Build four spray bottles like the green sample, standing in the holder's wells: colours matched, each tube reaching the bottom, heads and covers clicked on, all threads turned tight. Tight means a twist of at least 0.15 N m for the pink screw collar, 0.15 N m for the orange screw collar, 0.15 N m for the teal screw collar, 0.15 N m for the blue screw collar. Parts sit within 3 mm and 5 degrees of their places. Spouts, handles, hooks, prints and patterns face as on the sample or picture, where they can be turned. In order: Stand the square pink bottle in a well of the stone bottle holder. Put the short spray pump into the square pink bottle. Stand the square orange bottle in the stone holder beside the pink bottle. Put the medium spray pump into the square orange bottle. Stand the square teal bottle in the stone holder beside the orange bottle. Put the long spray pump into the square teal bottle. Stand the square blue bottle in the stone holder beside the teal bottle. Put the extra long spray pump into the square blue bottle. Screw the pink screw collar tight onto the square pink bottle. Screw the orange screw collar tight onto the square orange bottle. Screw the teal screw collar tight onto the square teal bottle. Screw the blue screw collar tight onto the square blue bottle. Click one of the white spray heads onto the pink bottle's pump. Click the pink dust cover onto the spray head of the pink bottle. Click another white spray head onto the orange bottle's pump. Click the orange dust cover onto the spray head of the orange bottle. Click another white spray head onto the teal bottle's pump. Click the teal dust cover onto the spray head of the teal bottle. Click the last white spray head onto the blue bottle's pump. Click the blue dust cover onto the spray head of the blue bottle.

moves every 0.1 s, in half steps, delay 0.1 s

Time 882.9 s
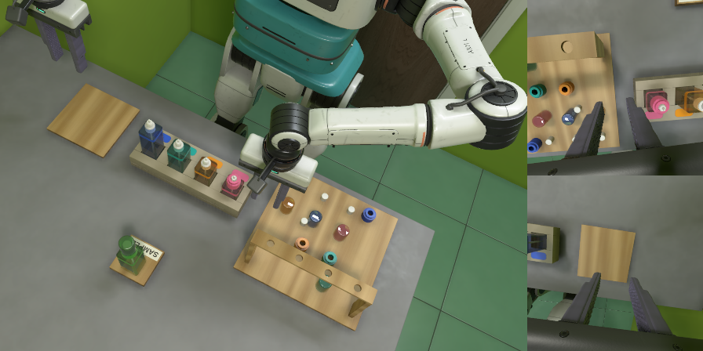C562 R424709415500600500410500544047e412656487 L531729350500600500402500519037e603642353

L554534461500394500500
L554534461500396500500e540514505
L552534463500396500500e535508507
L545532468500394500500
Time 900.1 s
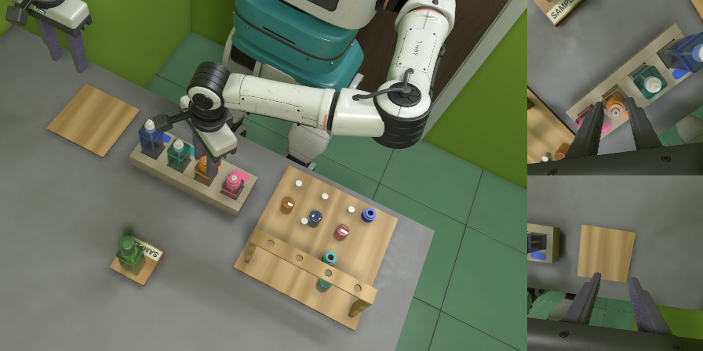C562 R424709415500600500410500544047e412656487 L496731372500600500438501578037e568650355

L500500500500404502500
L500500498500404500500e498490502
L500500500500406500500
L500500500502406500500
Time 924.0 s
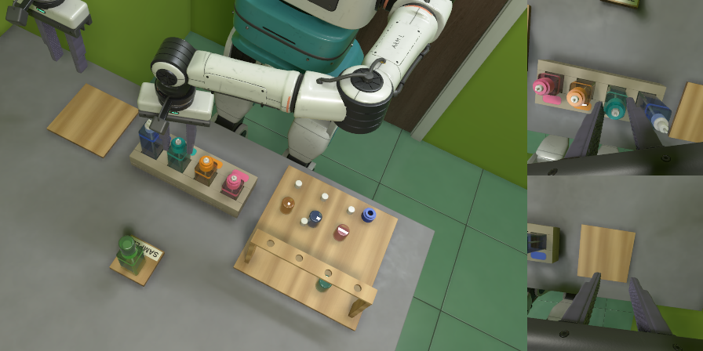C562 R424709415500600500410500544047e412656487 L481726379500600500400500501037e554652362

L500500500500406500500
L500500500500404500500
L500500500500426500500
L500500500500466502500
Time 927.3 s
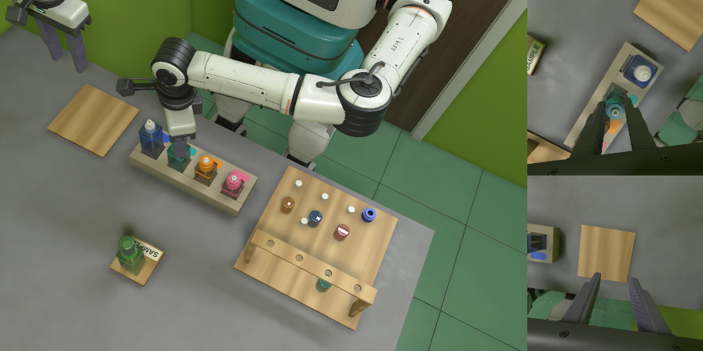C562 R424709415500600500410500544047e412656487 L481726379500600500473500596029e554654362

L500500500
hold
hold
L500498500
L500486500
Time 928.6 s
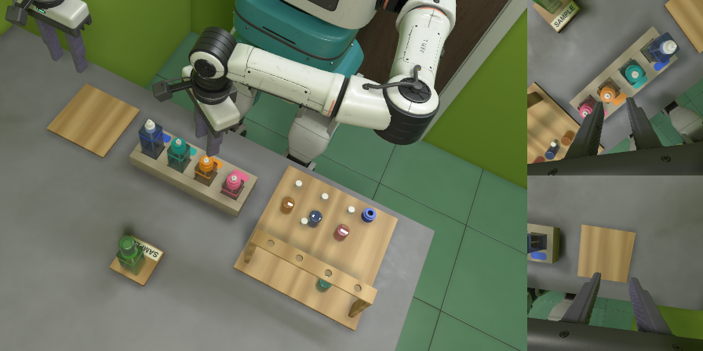C562 R424709415500600500410500544047e412656487 L499716375499600499443500582037e572647355

L600528479502426498505
L600528479500424498500
L600528479500424498500
L600528479502424498500
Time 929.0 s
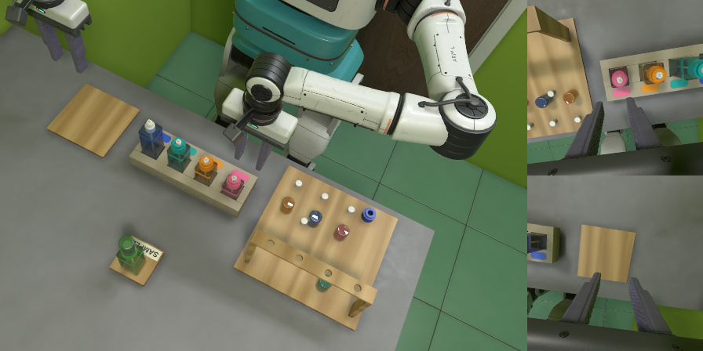C562 R424709415500600500410500544047e412656487 L523723370499600500405499532042e599649351

L598528479500426498500
L597528481500426498500
L599528481500424500500e603510532
L600528479500426500500
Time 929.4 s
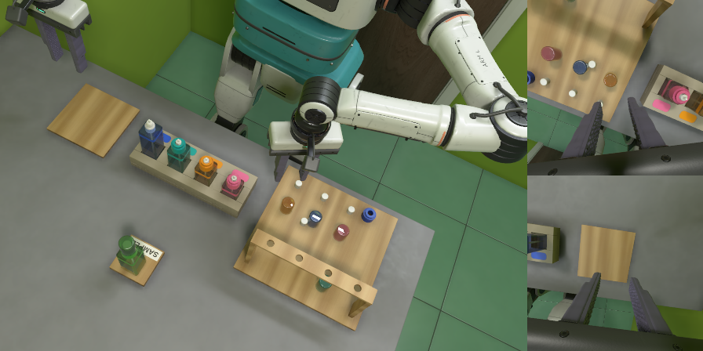C562 R424709415500600500410500544047e412656487 L545729365499600500403500475042e623652356

L598526479500426498500
L598528479500426498500
L598528479500426498500
L597528481500426498500
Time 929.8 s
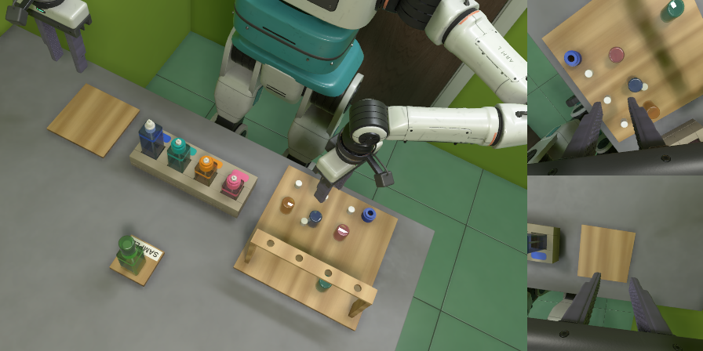C562 R424709415500600500410500544047e412656487 L564734361499600500427499432042e639655365

L591526482500426500500
L575526484500426500500
L556524488500430498500
L533522492500444498500
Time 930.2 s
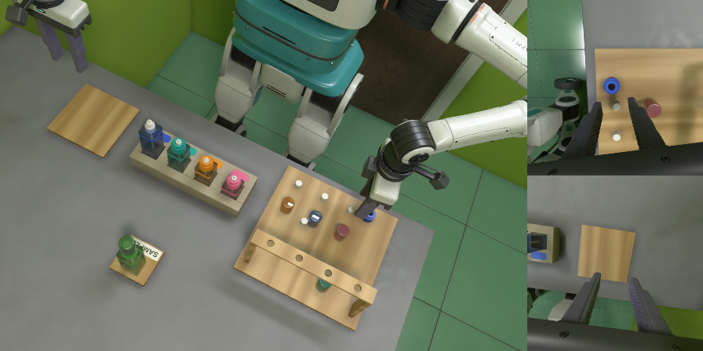C562 R424709415500600500410500544047e412656487 L584740357499600500476500403042e655658379

L515518496500462500500
L506510499500482500500
hold
hold
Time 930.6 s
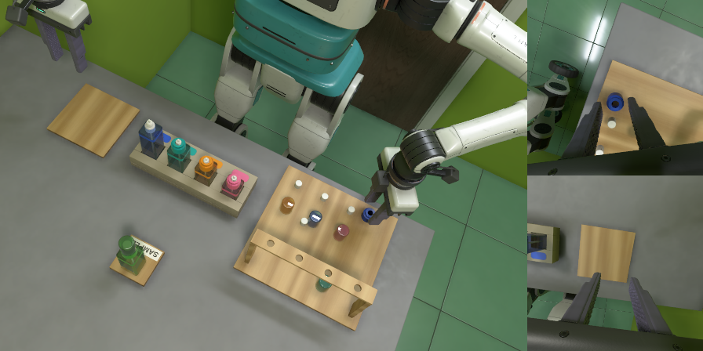C562 R424709415500600500410500544047e412656487 L589744356499600500507500400042e657659382

hold
L498500500500500500500
hold
hold
hold
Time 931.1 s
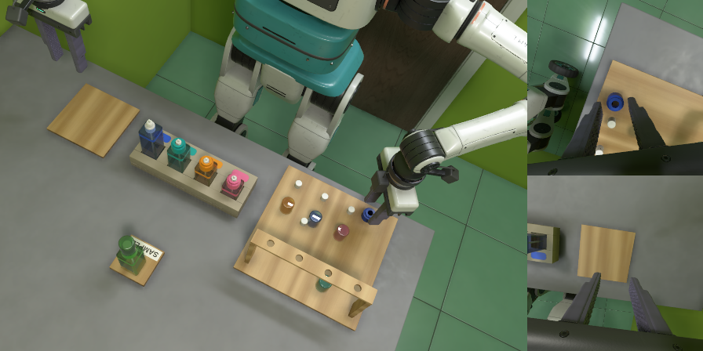C562 R424709415500600500410500544047e412656487 L589744356499600500507500400042e657659382

L500514498
L500528498
L500530500
L500524500498500500480
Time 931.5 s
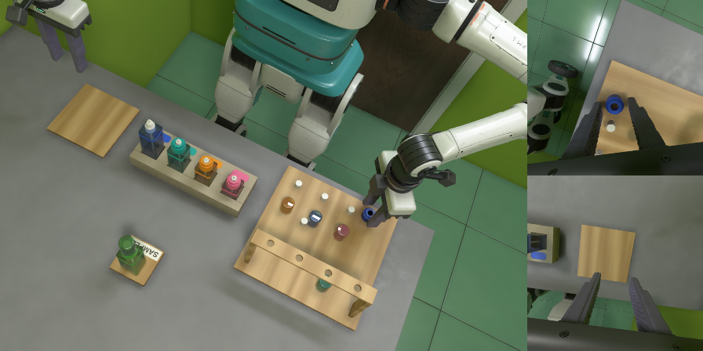C562 R424709415500600500410500544047e412656487 L589749356500600500507500400042e656660381

L500514500
hold
hold
L500498500
L498486500
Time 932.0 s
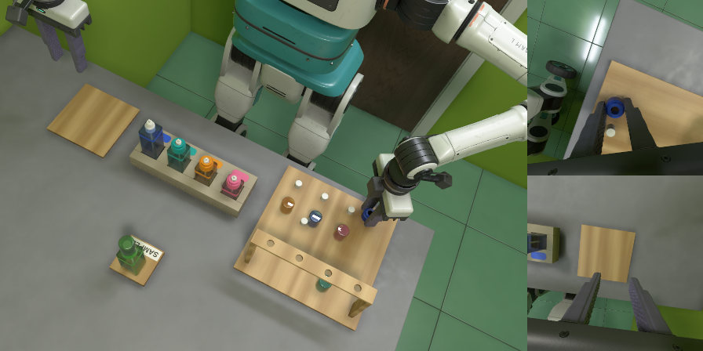C562 R424709415500600500410500544047e412656487 L589750356500600500507500400029e656660381

L492470503500498500490
L467456508500492500500
L439448516502484500500e468488457
L418454521502468498500e444486436
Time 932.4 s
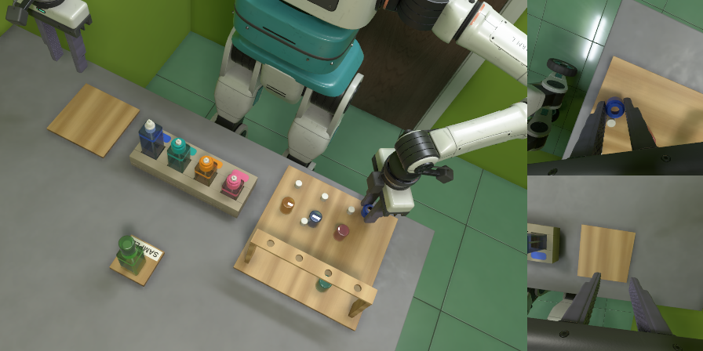C562 R424709415500600500410500544047e412656487 L585744357499600499509500400029e655659380

L406464523500454498500e427486431
L402470525500446500500e415488430
L400470525500444502500e410484437
L400470525500442502500e405484445
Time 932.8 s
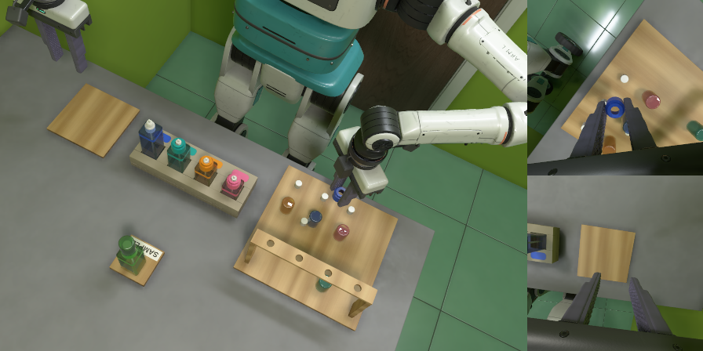C562 R424709415500600500410500544047e412656487 L563735362501600500545500411029e634655361

Re500496502 L400470525500442502500e400482452
L400470525500444502500
L401472527500444502500
L401472527502442500500
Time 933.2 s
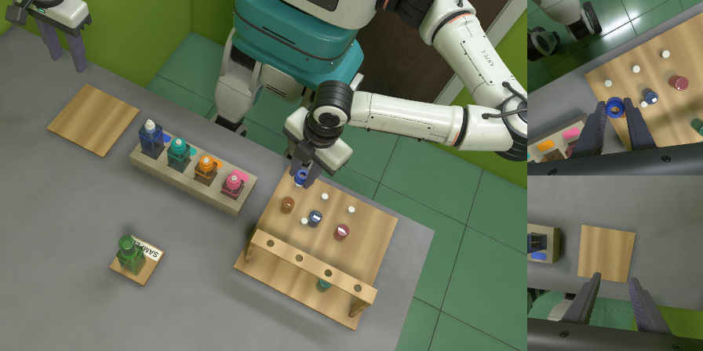C562 R424709415500600500410500544047e412656487 L541728368500600499578499437029e611652352

L400468525500442502500
L400468525500444502500e400476496
L402470525500444502500
L402472525500444500500
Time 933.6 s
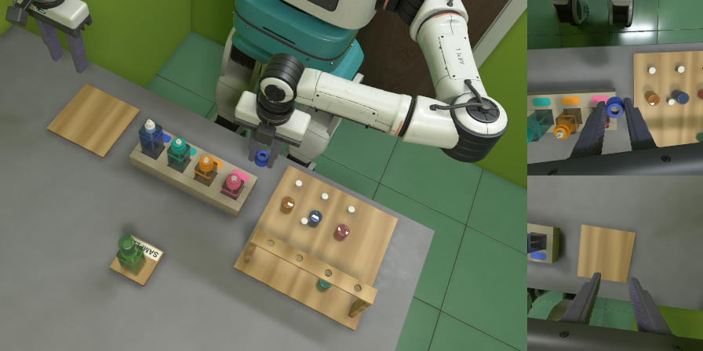C562 R424709415500600500410500544047e412656487 L519721374500600500597500476029e587647352

L400470525500444502500
L400470525500444502500
L402470525500444502500
L402470525500444502500
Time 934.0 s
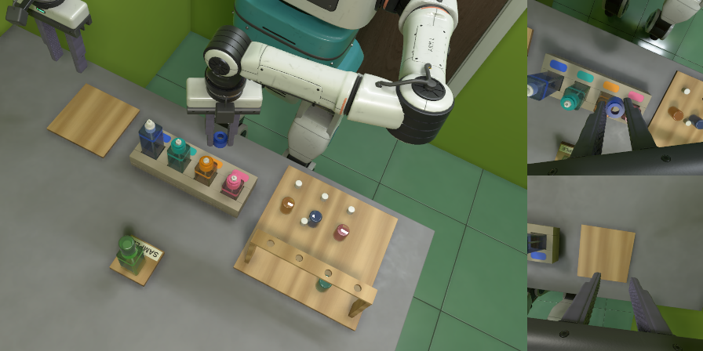C562 R424709415500600500410500544047e412656487 L497715380501600500598499519029e566643358

L400472525500444502500
L402476525500444502500
L406482523498444502500
L419490519498444502500
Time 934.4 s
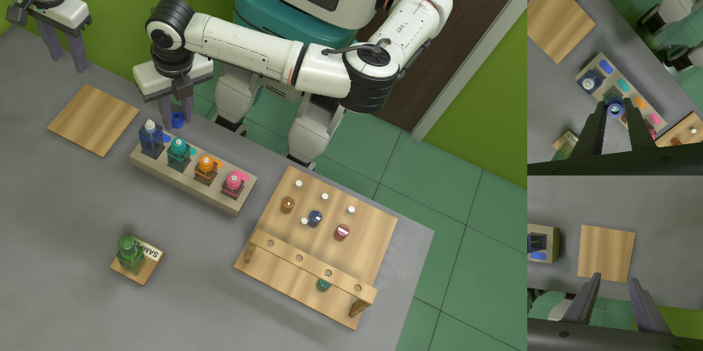C562 R424709415500600500410500544047e412656487 L475709386501600501581499558029e546641370

L436500513500446502500
L461508507500458502500
L481514504500470502500
hold
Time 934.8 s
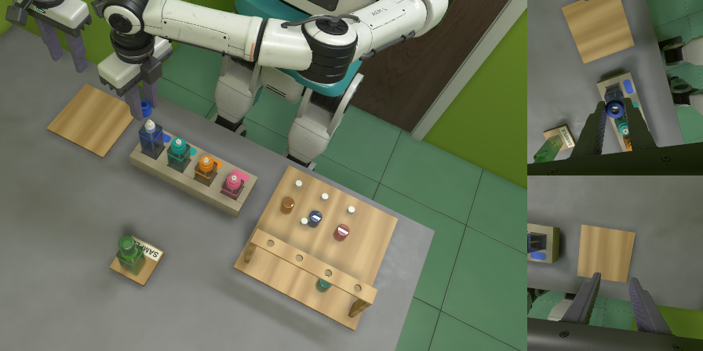C562 R424709415500600500410500544047e412656487 L463709389500600500556500583029e538642378

L498504500500496500500
hold
L500500500
hold
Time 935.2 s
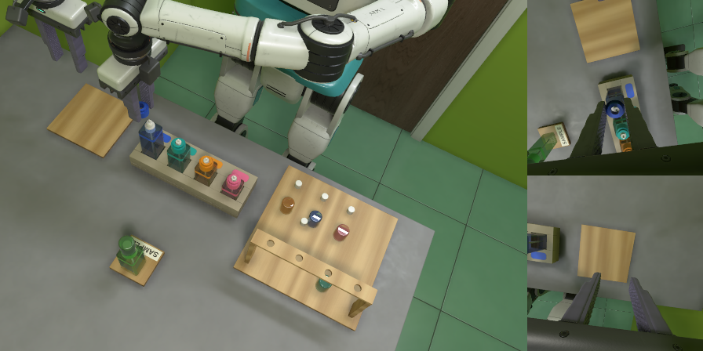C562 R424709415500600500410500544047e412656487 L463710389500600500552500585029e537643378

hold
L515510492
L526522485
L520530489
L507532495
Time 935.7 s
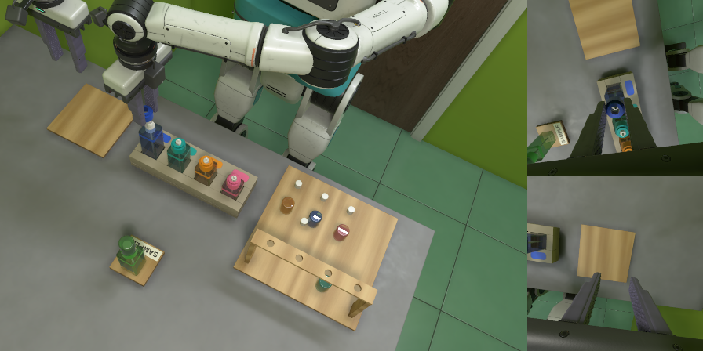C562 R424709415500600500410500544047e412656487 L466713387500600500552500585029e540643375

L500528500
L500520500
L500516500
L500514500500508500500
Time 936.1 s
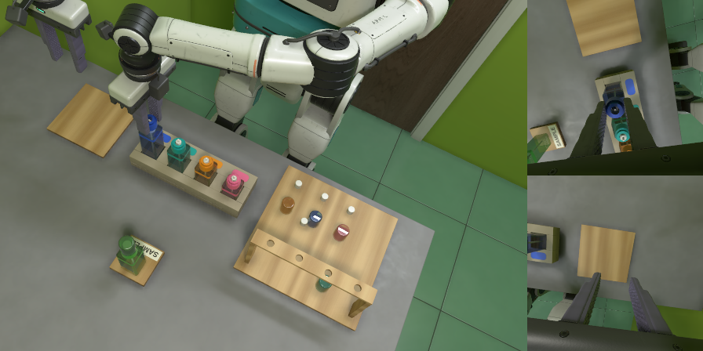C562 R424709415500600500410500544047e412656487 L467718386500600500552500585029e540646374

L500508500500546500500
L500502500500586500500
L500502500500604500500
L500502500500608500500
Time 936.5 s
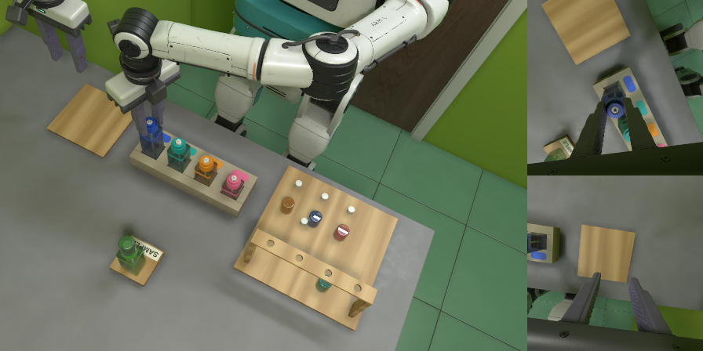C562 R424709415500600500410500544047e412656487 L467720386500600500577500563029e540647373

L500502500500610500500
L500502502500610500500
L500502502500608500500
L500502500500608500500
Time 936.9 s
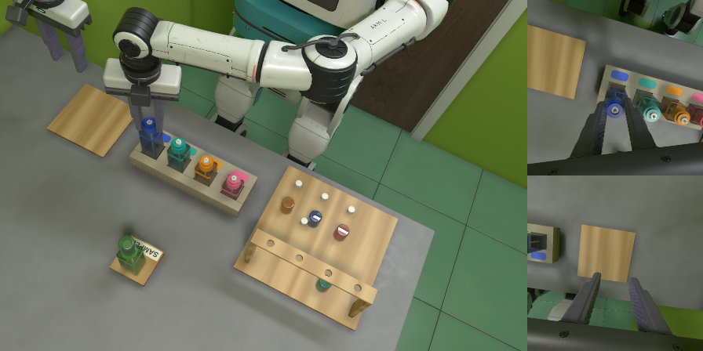C562 R424709415500600500410500544047e412656487 L466720386500600499597500476029e540649373

L500502500502608500500
L500502500500608500500
L500502502500608500500
L500502502500608500500
